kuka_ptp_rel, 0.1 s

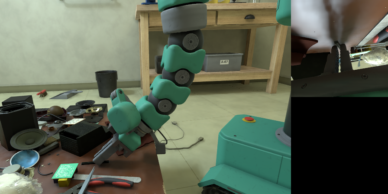R joints -47 32 -8 22 18 -18 0, 412 505 15, 53 53 -66, -71 70 0, 6. Torso joints 78. Camera 57 726 286, 64 -72 -28, -76 -65 -3

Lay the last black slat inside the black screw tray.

GRIP(0.3)
